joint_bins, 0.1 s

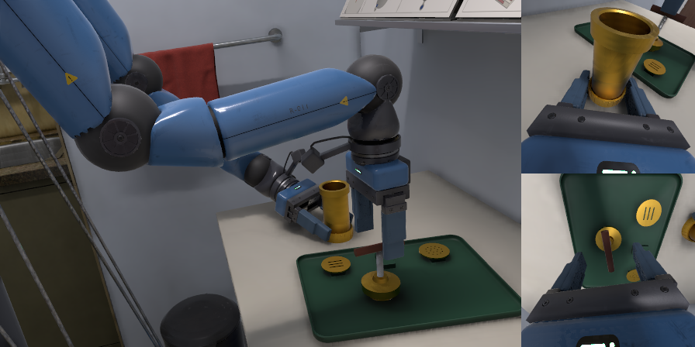R joints -6 17 78 0 -96 3, 541 -171 906, 0 0 -100, -4 100 0, 78. L joints 0 18 31 94 -54 53, 548 35 822, 48 -81 -34, -86 -51 0, 59. Torso joints 806. Base. Camera 290 -717 1245, 15 92 -35, 97 -21 -13

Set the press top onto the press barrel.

128 129 117 127 138 127 212 128 128 128 128 128 128 133 128 128 128 128
